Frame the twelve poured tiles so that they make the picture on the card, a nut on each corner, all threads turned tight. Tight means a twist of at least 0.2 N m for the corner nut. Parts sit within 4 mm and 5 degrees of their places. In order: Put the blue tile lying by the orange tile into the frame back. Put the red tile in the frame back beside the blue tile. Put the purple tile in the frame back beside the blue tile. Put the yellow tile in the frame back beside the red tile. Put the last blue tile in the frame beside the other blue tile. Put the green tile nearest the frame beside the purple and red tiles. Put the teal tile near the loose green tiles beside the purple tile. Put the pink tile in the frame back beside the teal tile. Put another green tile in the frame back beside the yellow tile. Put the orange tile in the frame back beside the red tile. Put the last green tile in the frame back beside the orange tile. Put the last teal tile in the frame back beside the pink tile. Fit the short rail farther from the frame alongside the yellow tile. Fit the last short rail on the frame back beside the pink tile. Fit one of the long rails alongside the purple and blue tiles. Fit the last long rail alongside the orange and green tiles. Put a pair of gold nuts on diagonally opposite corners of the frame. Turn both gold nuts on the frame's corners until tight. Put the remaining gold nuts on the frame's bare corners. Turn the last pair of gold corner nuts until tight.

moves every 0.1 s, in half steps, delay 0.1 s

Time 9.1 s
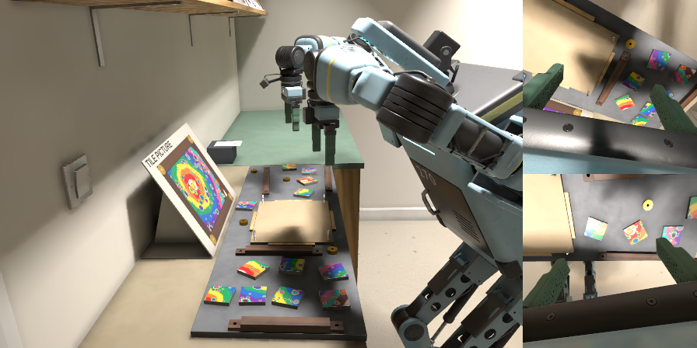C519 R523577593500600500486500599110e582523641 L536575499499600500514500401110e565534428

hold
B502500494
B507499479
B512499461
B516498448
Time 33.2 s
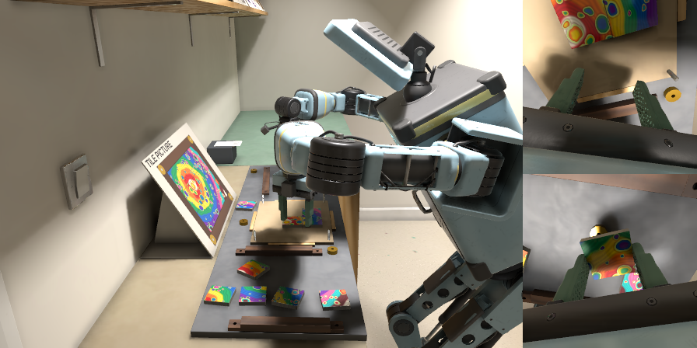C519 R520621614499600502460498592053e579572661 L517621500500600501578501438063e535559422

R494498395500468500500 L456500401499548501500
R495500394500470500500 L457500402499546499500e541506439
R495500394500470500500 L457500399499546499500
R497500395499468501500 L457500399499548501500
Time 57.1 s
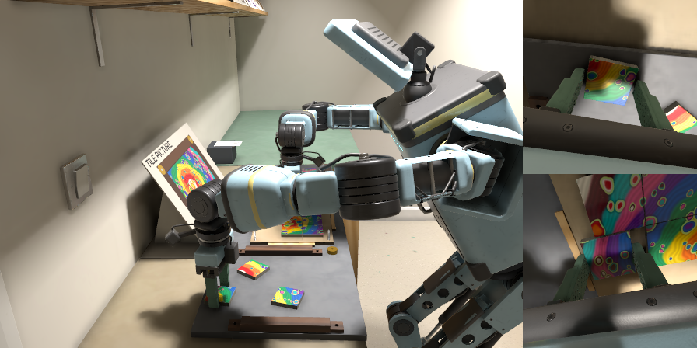C519 R519629555498600502494502400053e545577627 L474632443499600500522500598063e542561411

L500500500
R500500500500500500510 L500498500500500500460
R500500500500500500504 L500498500500500500460
L500500500500500500460
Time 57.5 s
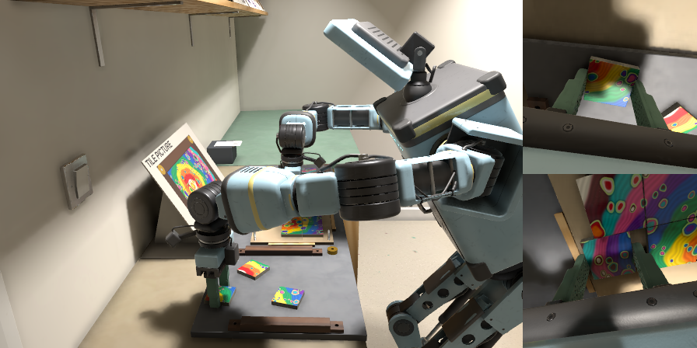C519 R520629555498600502494502400062e545578628 L474632443499600500522500598054e542562411

L500500500500500500490
L500500500500500500490
L500500500500500500490
R500500500497500500500 L500498500
R499494501484500502500 L500482500
R500490500473500502500 L500464503500502500500
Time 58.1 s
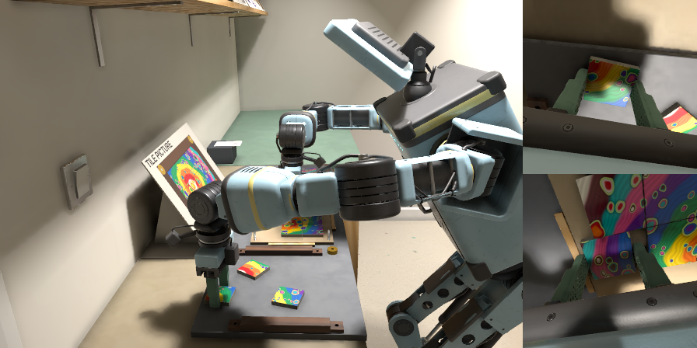C519 R520629554498600500494499400057e547578630 L474632443499600500522500598054e542561411

R501492493479500502500 L506448514500516500500
R499498483 L512446528500534500500
R498500479 L517464540500554500500
R498500482 L522488553500568500500e497486509
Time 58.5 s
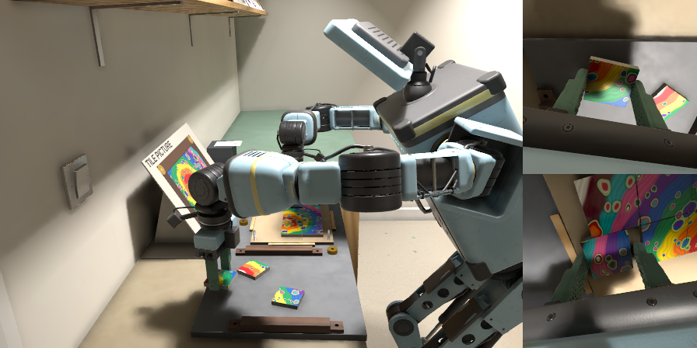C519 R520628552497599488494488401058e548580632 L475621447499600500539500592054e543557411

R498500487 L525498559500574500500
L526500560501576499500
R500500497 L526500560501576499500
R500498500 L525500559500576500500
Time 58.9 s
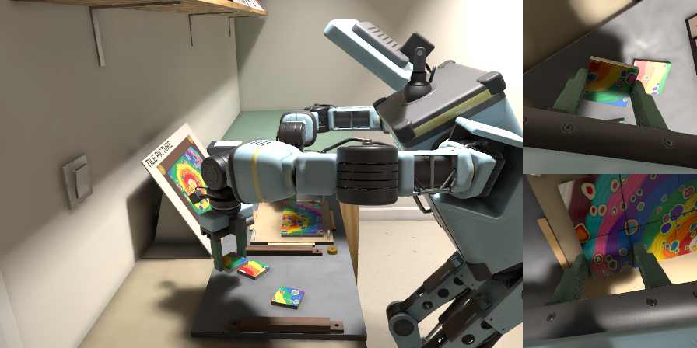C519 R519628550497599488494488401058e547580630 L481621460499600500582500557054e541556413

R500488503 L523500560500576500500
R500476508500500500505 L525500561500576500500e488492522
R505468524 L526500560500576500500
R513468545503500500500e522476535 L525500559500576500500
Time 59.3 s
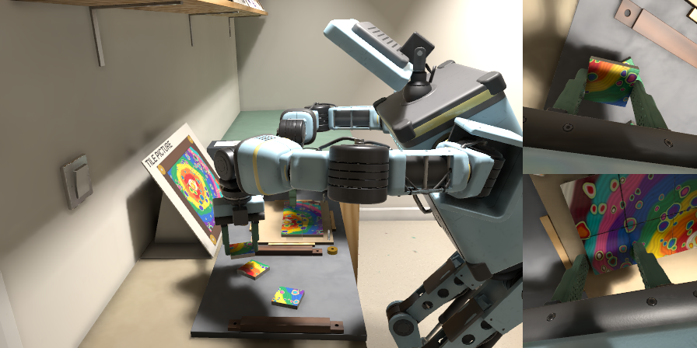C519 R519625551497599488494488401062e547579631 L485621472499600500600501510054e539556417

R518478572e538480553 L526500560501576499500
R523492593504500498500e555490568 L526498560500576500500
R526500604504500498500e567498574 L526500560500576500500
R526500604504500498500e573496571 L523500560500576500500
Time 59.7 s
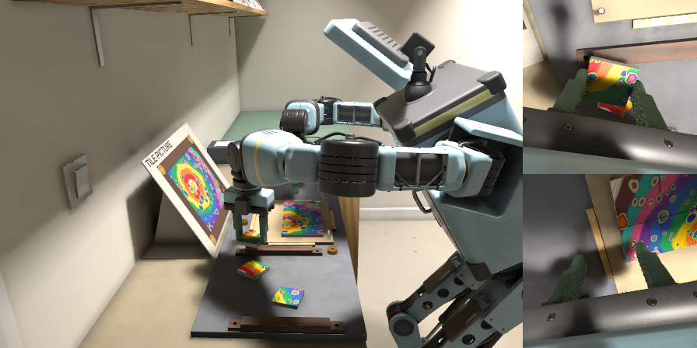C519 R523621565497599490494490401062e555575642 L491621485499600500589501454054e536556422

R526500604506500497500 L525502559500576500500
R525500605507500498500 L525500559500576500500
R525500605506500500500 L525498559500576500500
R527500605506500500500 L525500559500574500500
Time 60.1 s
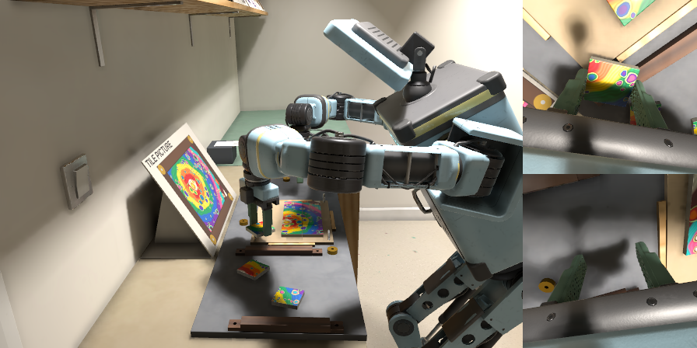C519 R528621588498600493494493400062e572575656 L496621498499600500549501413054e532557429

R527500605504500498500 L523502554500566500500e487500537
R525500605506500497500 L520506546500556500500e488500536
R525500605507500498500 L512518528500538500500
R526502604 L505526513501520499500
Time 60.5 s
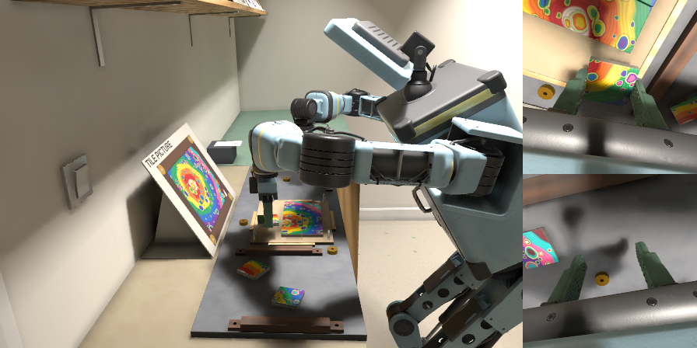C519 R534621614499600497494497400062e595574667 L501622510499600500497500400054e529558438

R524502594506500500500 L502518504
R521506580
R512516552
R506522525501500499500
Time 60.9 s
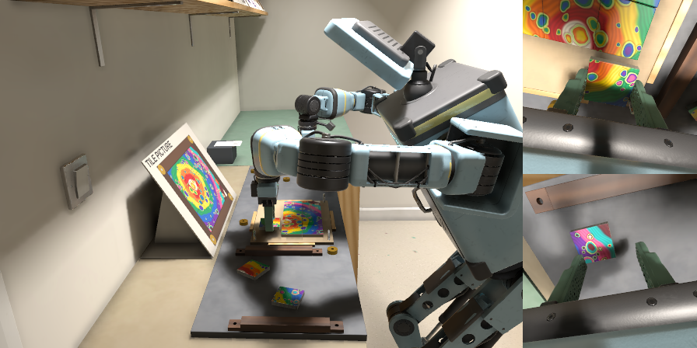C519 R539622633500600499494499400062e608573670 L502625511500600501492501400054e528559439

R503518508
hold
hold
hold
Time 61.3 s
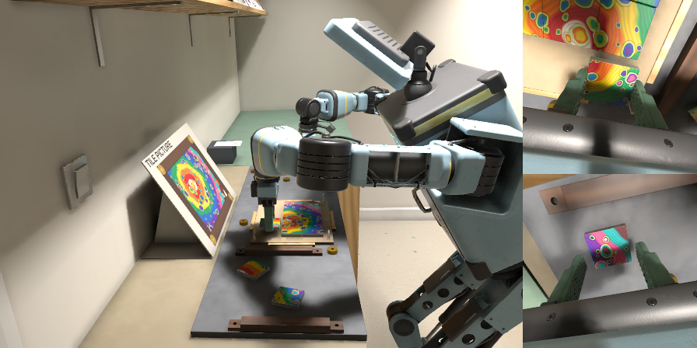C519 R539625635500600500494500400062e608573670 L502625511500600501492501400054e528559439

L500512500499500501500
L503524500499500504500
L506524500
L506516500
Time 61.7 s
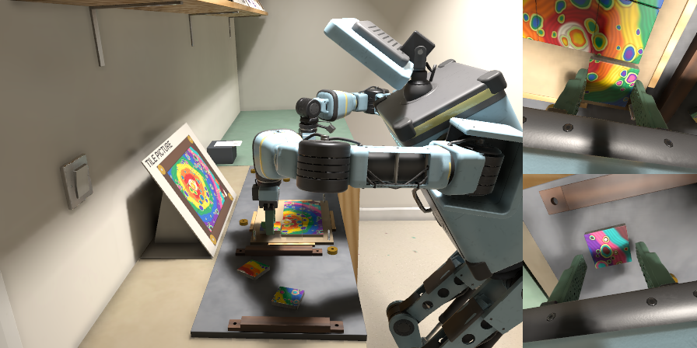C519 R539625635500600500494500400062e608573670 L502629511498600500492500400054e528561439

L501510499
L500506500
hold
L500500500500500500510
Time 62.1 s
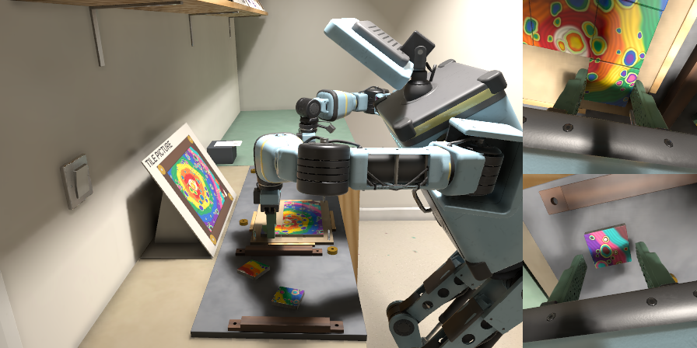C519 R539625635500600500494500400062e608573670 L503630511498600500492500400054e528562439

L500500500500500500504
hold
hold
L500498500
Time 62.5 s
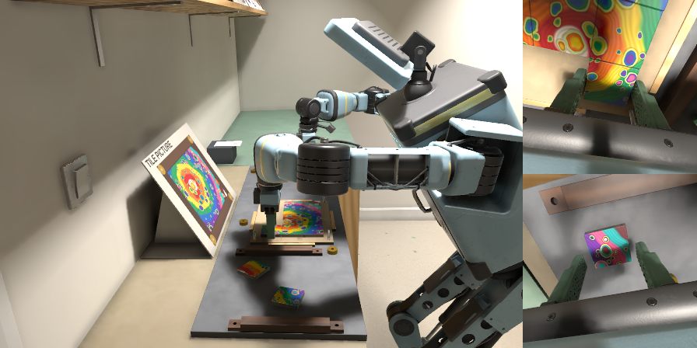C519 R539625635500600500494500400062e608573670 L503630511498600500492500400058e528562439

L500484500
L498468496500498500505
L495458479500486500500
L489460456500472500500
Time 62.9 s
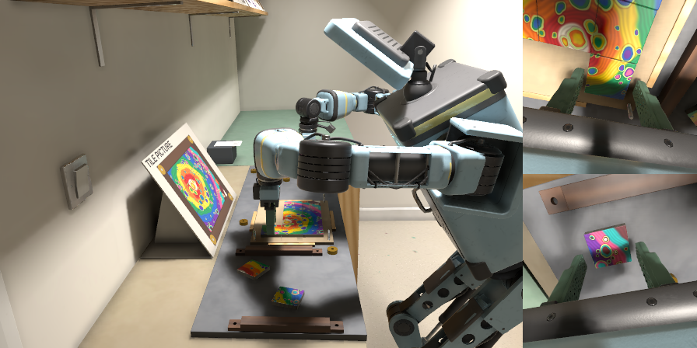C519 R539625635500600500494500400062e608573670 L502626510498600500494500400063e528560438

L482474431501458499500e522482447
L476490414501446499500
L474500407500440497500
L474500407499440499500
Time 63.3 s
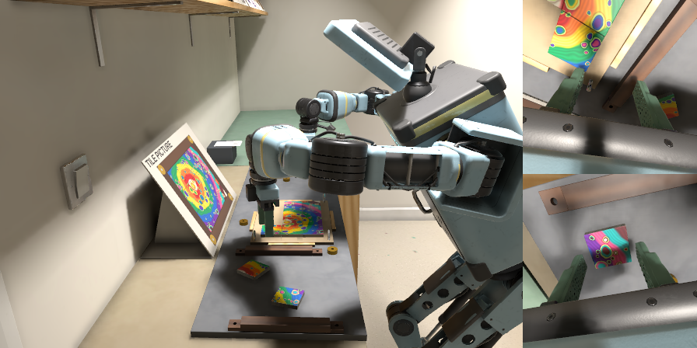C519 R539625635500600500494500400062e608574670 L498621495499600500528501404063e533557428

L476502409500440500500
L476500412500442500500e532498448
L479504420500450500500
L482508434499458499500
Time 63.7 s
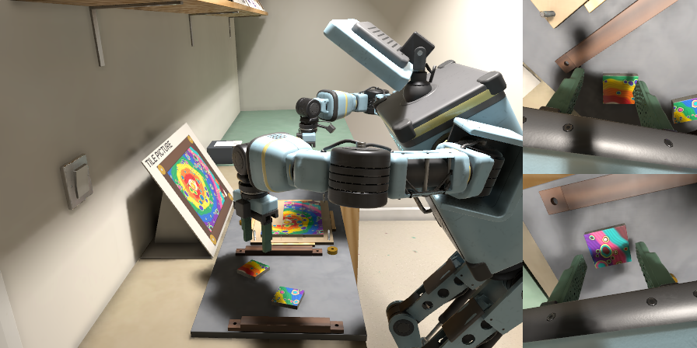C519 R539625635500600500494500400062e608574670 L493621475499600500566501425063e540558415

L489518459499474499500
L494522483500488500500
L498516496
hold
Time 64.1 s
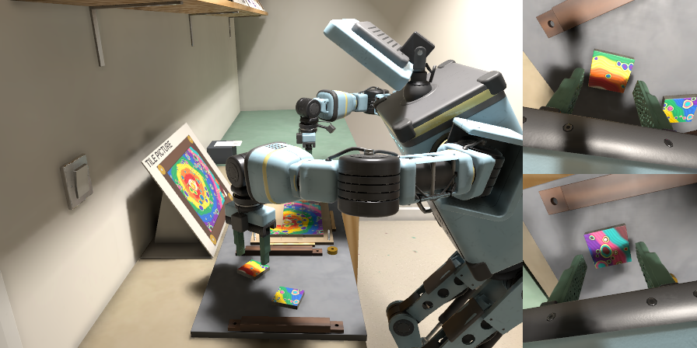C519 R539625635500600500494500400062e608574670 L491625468500600500578501438063e543559411

L500502500
hold
hold
hold
L500516500
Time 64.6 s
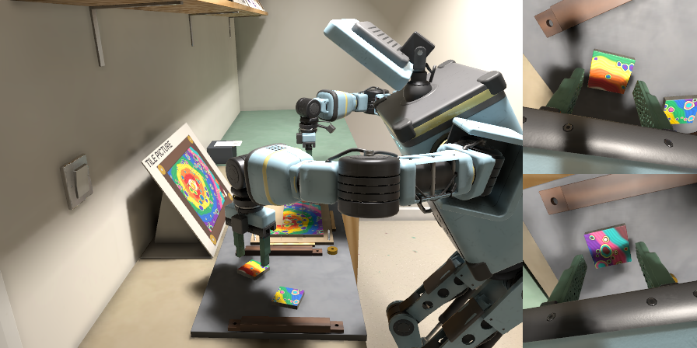C519 R539625635500600500494500400062e608574670 L491625467500600500578501438063e543560411

L500532500
L500536500
L500526500
L500514500
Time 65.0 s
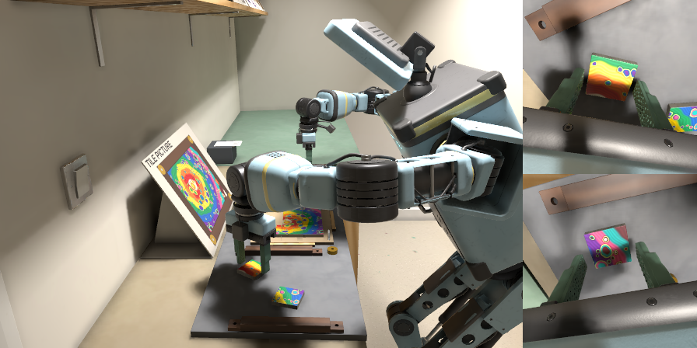C519 R539625635500600500494500400062e608574670 L491631468500600500578500437063e542563411

L500504500500500500460
L500500500500500500460
L500500500500500500460
L500500500500500500490
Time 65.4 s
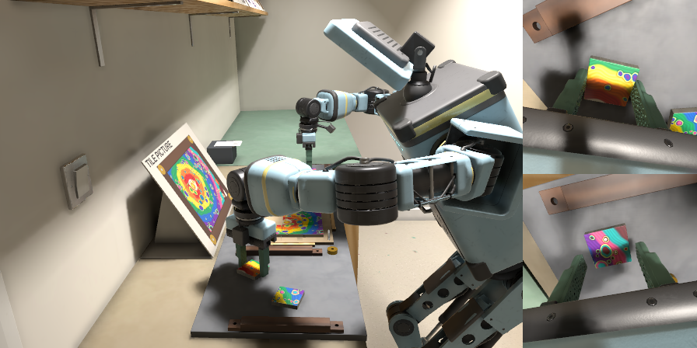C519 R539625635500600500494500400062e608574670 L491632467500600500578500437054e542563411

L500500500500500500490
L500500500500500500490
L500498500
L500482500
L500462503500498500500
Re500502500 L503448517500484500500e499470507
L507446534500466500500
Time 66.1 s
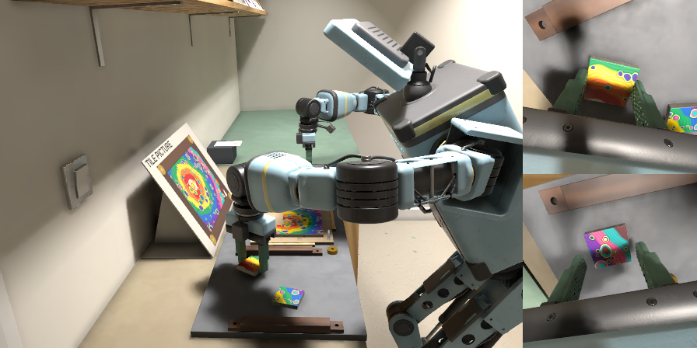C519 R539625635500600500494500400062e608574670 L491627468499600500579501439054e542560411

L512464555500446500500
L514486570500432500500
L515498577500424500500
L515500577500422500500e475484550
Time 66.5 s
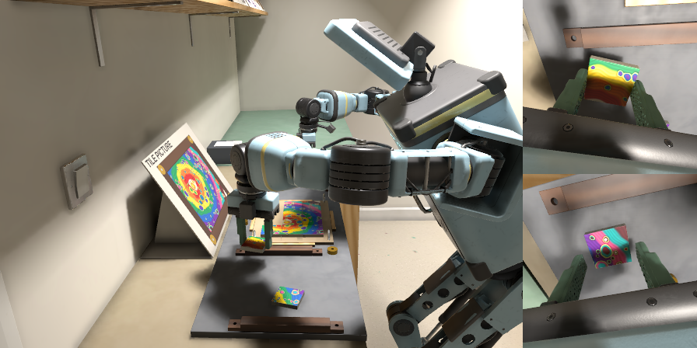C519 R539625635500600500494500400062e608574670 L493621481499600500598501478054e537556419

L517500576500422500500e475482556
L517498576500422500500e478484556
L515500577501422501500e479488557
L514500576501422501500e481486561
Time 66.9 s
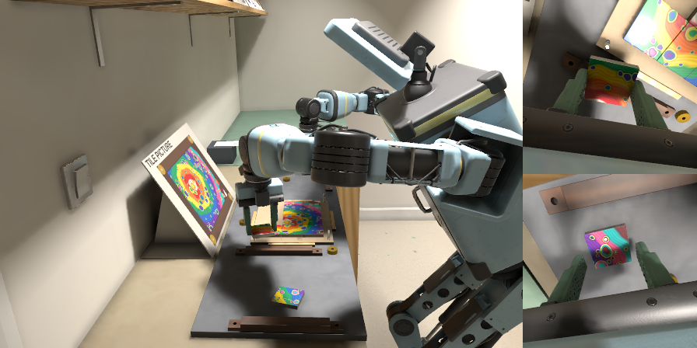C519 R539625635500600500494500400062e608574670 L497621497500600500593500536054e532552432

L515500577500422500500
L515498577500422500500
L517500576500424500500
L515500575501424501500
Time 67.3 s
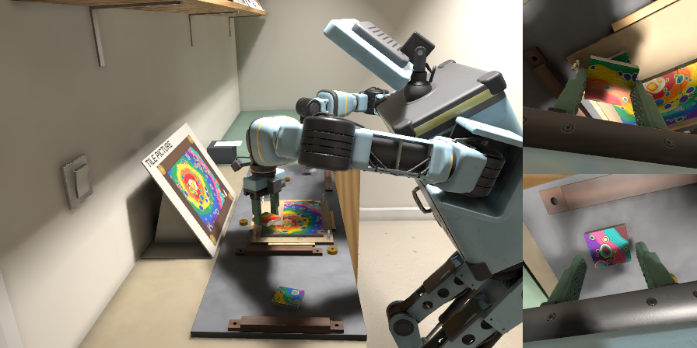C519 R539625635500600500494500400062e608574670 L500621512500600500563500577054e529550442

L515504569501430501500e495488564
L512508558500440500500e498492555
L507516537500462500500e498500534
L503524517501482499500
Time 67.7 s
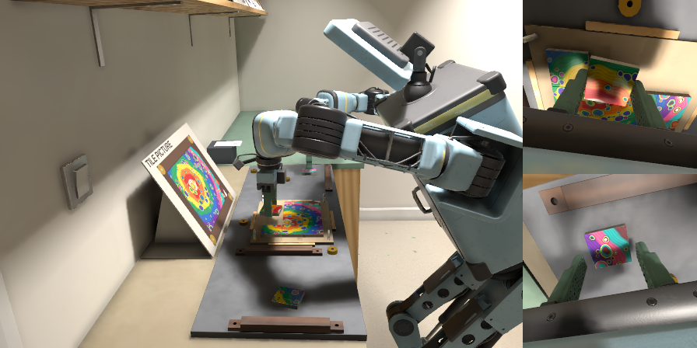C519 R539625635500600500494500400062e608574670 L503621527500600500517500599054e528548456

L502518504
hold
hold
L500512500500500503500
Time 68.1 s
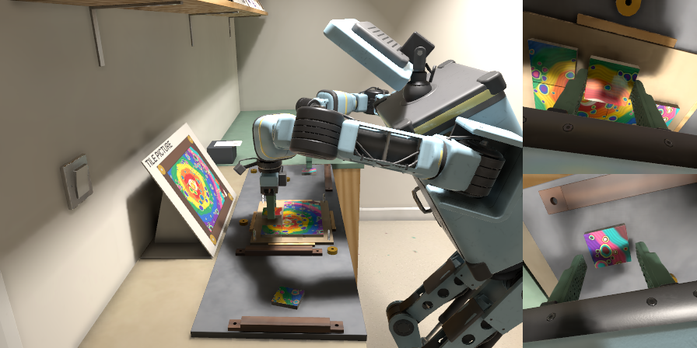C519 R539625635500600500494500400062e608574670 L503625529500600500509500600054e527550458

L499524501
L501524501500500503500
L503516500
L503510500
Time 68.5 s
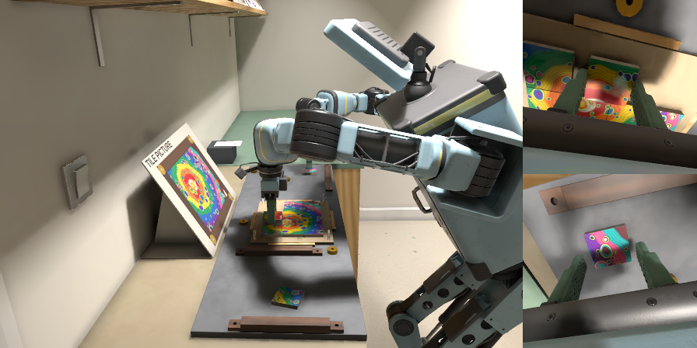C519 R539625635500600500494500400062e608574670 L503629529499600500509500600054e527551459

L501506499
hold
L500500500500500500510
L500500500500500500504
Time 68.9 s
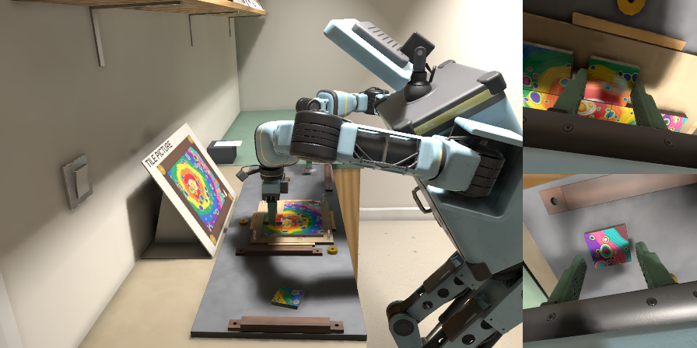C519 R539625635500600500494500400062e608574670 L504630529498600500509500600054e527552458

hold
hold
L500500500497500500500
L500494500484500502500
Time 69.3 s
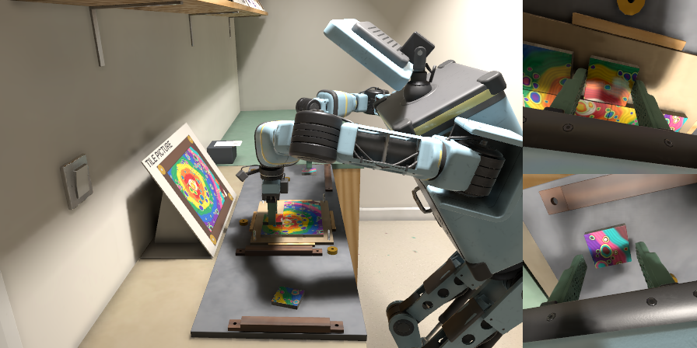C519 R539625635500600500494500400062e608574670 L504630529498600501509500600058e527552458

L500488500473500502500
L501490493479500502500
L499496483
L498500479
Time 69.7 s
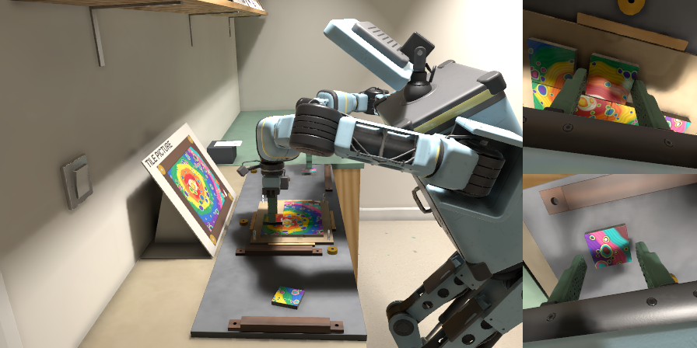C519 R539625635500600500494500400062e608574670 L504628529497599487509513599058e527550466

L498500482
L498500490
L500500494
L500500497
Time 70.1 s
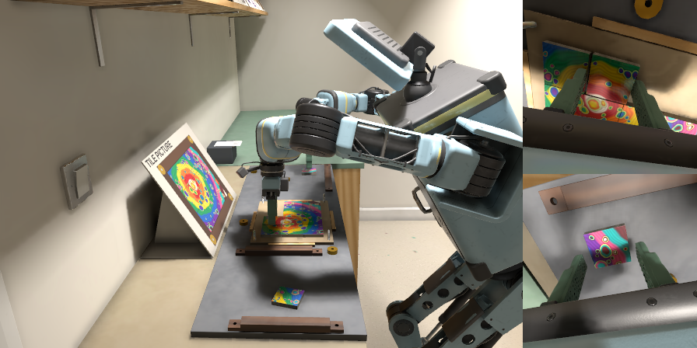C519 R539625635500600500494500400062e608574670 L503628525497599487509514599058e527549463

L499498499
L500488503
L501478501500502500505
L502468483500512497500
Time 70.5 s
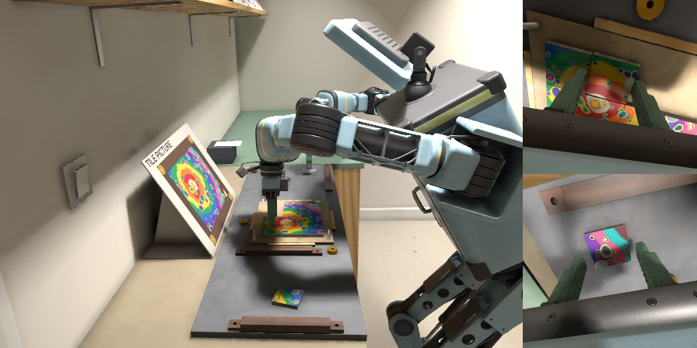C519 R539625635500600500494500400062e608574670 L503627525497599487509514599058e528549462

L503466459501526496500
L505478428503544494500
L505492404503558491500e515492399
L507498394503564491500
